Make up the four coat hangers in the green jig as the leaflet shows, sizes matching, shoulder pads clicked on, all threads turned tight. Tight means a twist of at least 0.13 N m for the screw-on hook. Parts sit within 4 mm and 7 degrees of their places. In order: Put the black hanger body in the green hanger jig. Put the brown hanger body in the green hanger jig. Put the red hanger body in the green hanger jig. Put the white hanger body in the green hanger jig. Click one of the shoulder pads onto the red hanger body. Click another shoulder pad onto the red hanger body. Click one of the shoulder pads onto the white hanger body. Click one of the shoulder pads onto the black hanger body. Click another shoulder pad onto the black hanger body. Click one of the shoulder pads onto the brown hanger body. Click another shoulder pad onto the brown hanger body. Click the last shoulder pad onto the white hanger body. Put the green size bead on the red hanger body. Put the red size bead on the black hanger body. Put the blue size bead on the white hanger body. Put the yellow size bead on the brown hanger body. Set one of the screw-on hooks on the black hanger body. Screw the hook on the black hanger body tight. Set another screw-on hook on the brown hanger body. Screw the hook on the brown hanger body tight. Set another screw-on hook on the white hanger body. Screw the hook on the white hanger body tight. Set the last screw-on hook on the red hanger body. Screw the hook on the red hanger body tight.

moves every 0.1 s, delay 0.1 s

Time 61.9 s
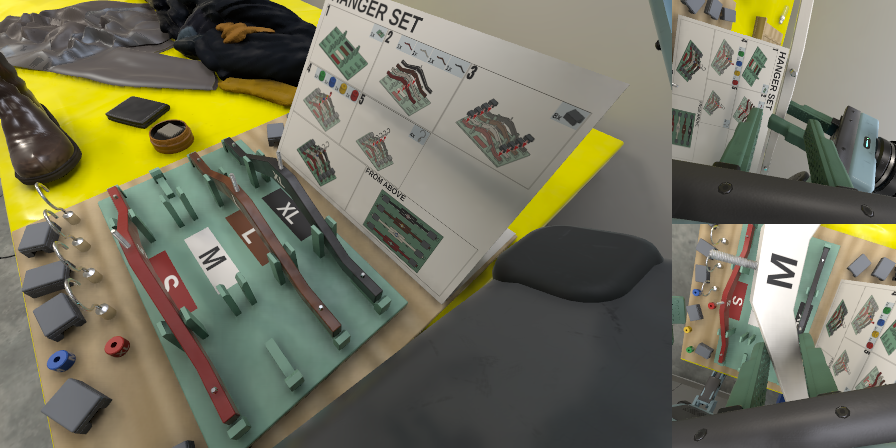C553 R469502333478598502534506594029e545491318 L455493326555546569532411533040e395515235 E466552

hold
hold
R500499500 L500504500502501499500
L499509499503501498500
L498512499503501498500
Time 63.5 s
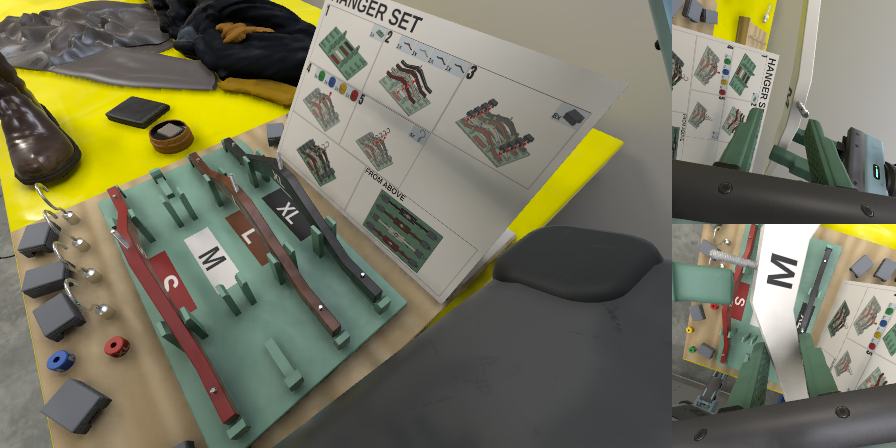C553 R469501333478597501534506594029e544491318 L453499336560535572525406525040e396525239 E466552

R500500500 L506505518e509500508
L506503511
L504501505
hold
hold
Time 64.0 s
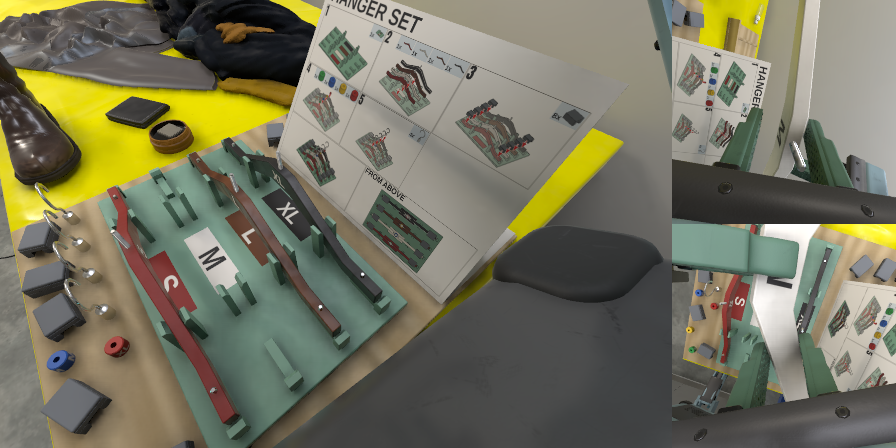C553 R469502333478597501534507594029e544491318 L456501345560532573522405523040e400526244 E466552

L500500499500500499460
hold
L500500500
hold
hold
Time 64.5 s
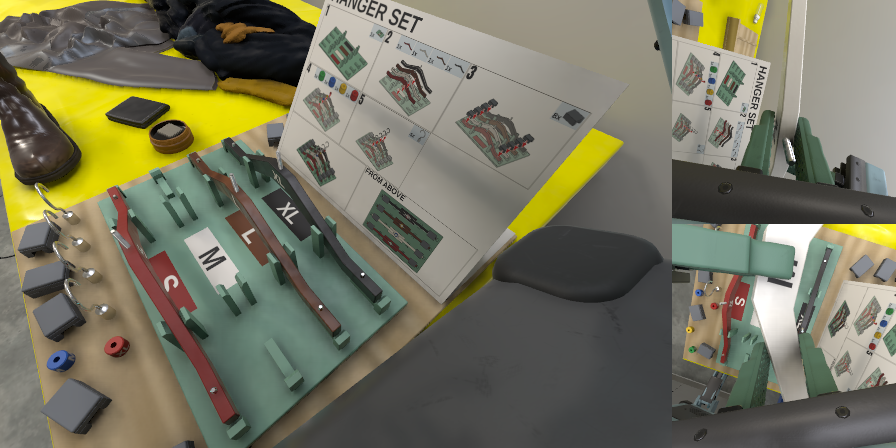C553 R469502333478597501534506594029e544491318 L456502345561531573521405523015e400527244 E466552

L500501500500500501500
hold
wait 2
R500499500501500500518
hold
hold
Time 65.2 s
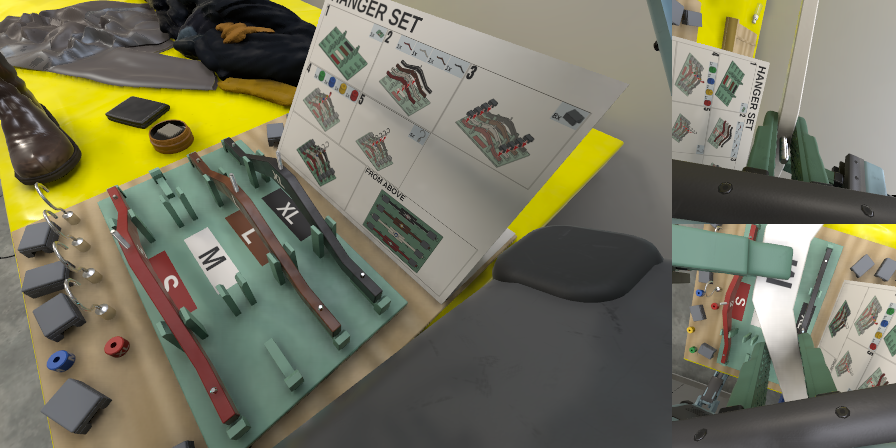C553 R469502333477597501535507594028e544491318 L456501344561531573521405522013e400527243 E466552

hold
R501498500
R502492500
R504484500 L500501499500500500500
R505477500 L500503497498500502500
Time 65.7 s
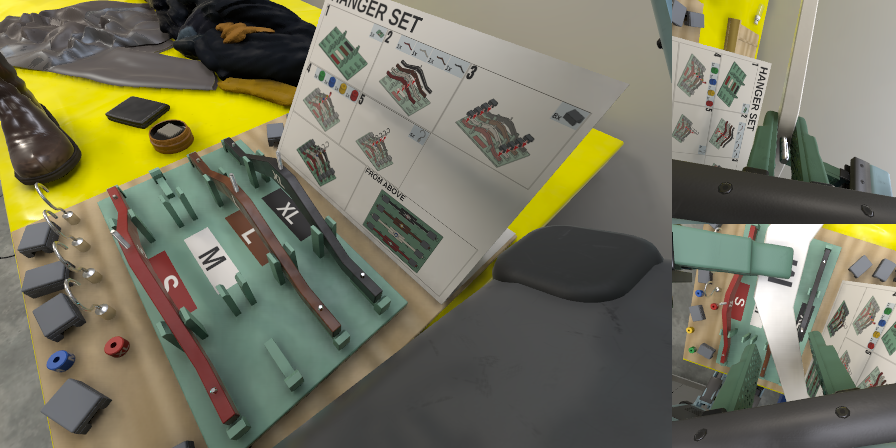C553 R470500333477597502534506594046e544490317 L456502345560532573522405523013e400526243 E466552

R505476499 L499510493495500505500
R504481499 L500516488492501509500
R503489500 L499522485489501512500
R502496500 L499524483488501514500
L499525482487502514500
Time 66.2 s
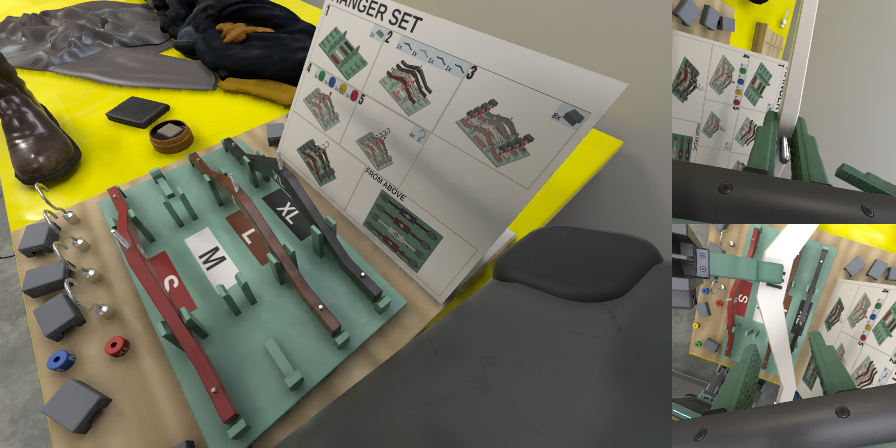C553 R472490332477597502534506594046e541486312 L456508340556547568534412533013e400524242 E466552

L499524482487502514500
L499524482487501514500e503486498
L499525481487501515500e504486499
L498524481487501515500e505488500
L498524481487501514500e506491502
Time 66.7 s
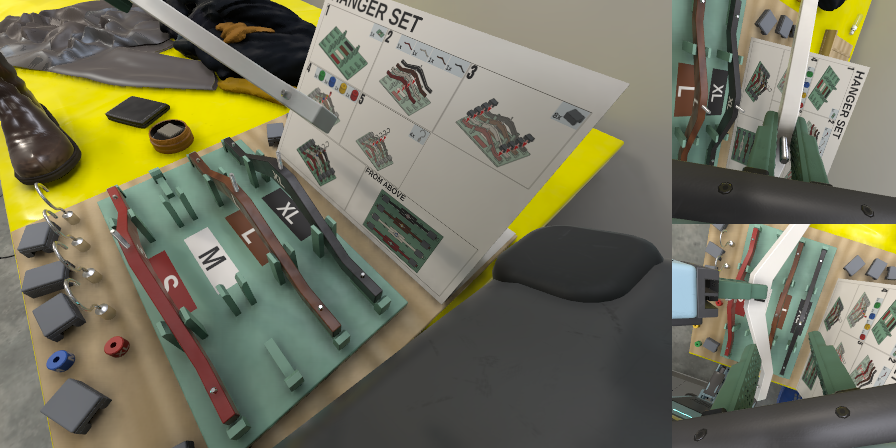C553 R472490332477597502534506594046e541485312 L455522330541575552556434550013e401517241 E466552

L498523482487501514500e507491502
L498523481487502514500
L498522481487502514500
L498522481487501514500
L498522481487501514500
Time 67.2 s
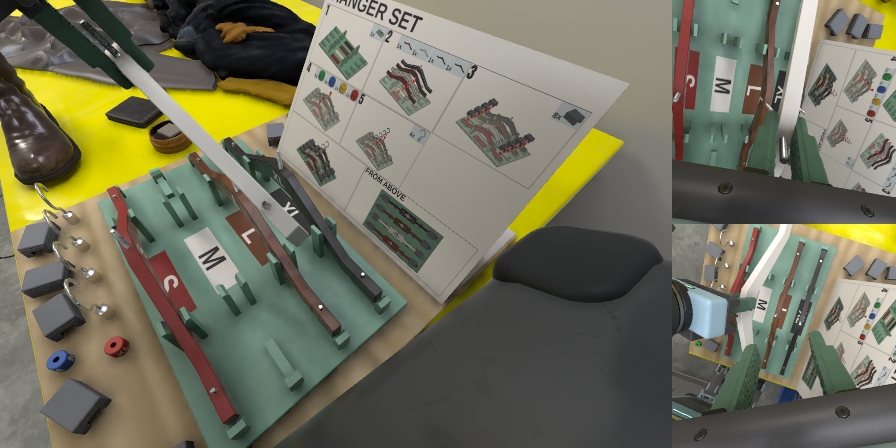C553 R472490332477597502534506594046e541485312 L454535320519593531572465560013e404513243 E466552

L498522481487501514500
L498525484489501513500
L498531487491501510500e504504505
L498538491494501506500e499510504
L499543496497500503500e495518503
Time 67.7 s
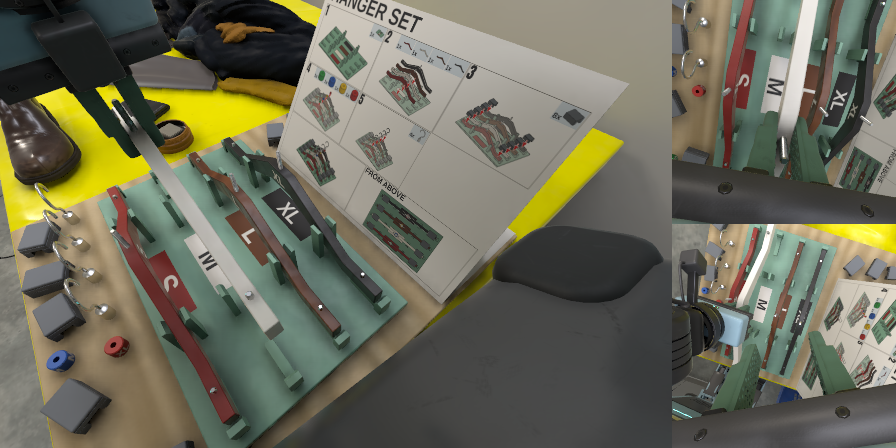C553 R472490332477597502534506594046e541485312 L453551310495599509578498563013e408514246 E466552

L499541499e494521503
L500529500e495515501
L500516500
L500507500
hold
